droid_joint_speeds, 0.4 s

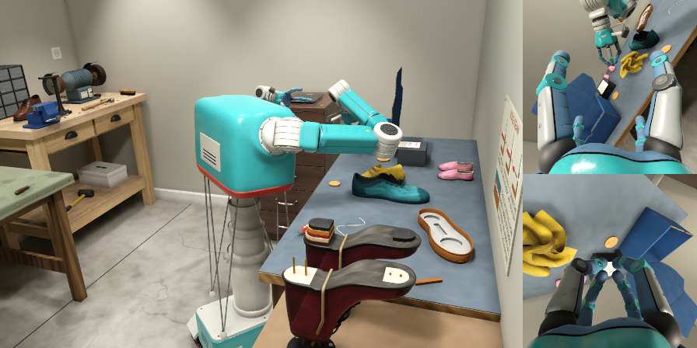R joints 75 40 -44 120 56 -101 64, 484 -89 172, 56 17 -81, 77 24 59, 14, tips 0 -14 123, 13 0 123, 0 14 123, -13 0 123. L joints 23 40 12 137 -82 67 -112, 374 172 245, 32 -93 -16, -95 -30 -11, 126, tips 0 73 123, 73 0 123, 0 -73 123, -73 0 123. Torso joints 323. Base. Camera -622 -1440 668, 41 84 -36, 89 -46 -6

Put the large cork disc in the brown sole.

[0.00, 0.00, 0.00, 0.00, 0.00, 0.00, 0.00, 0.89, 0.000, 0.000, 0.000, 0.000, 0.000, 0.000, 0.000, 0.000, 0.000, 0.000, 0.000, 0.000, -0.01, 0.00, 0.01, 0.02, -0.02, -0.01, 0.02, 0.00, 0.000, 0.000, 0.000, 0.000, 0.000, 0.000, 0.000, 0.000, 0.000, 0.000, 0.000, 0.000, 0.000, 0.064, 0.015, -0.408]
